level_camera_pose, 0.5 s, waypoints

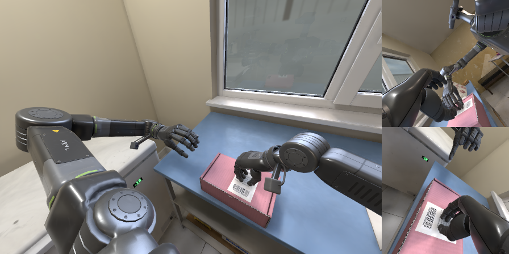R 141 426 280, 3 100 3, -69 0 73, 12, tips 16 33 124, 21 59 125, 4 60 125, -13 60 122, -27 62 110. L -47 327 341, 71 56 -44, -41 83 38, 62, tips 15 -8 124, 21 -85 125, 4 -85 126, -13 -86 122, -27 -89 109. Base. Head 54 29. Camera 519, -6 55 83, 99 11 0
R535606320503600503431500573012t500500500i500500500m500500500r500500500l500500500 L488582335571556456459583538062t500500500i500500500m500500500r500500500l500500500 B500500500 E500500

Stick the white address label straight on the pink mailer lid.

R531608314502600502431500573011t501501501i500501500l500499500 B499500500
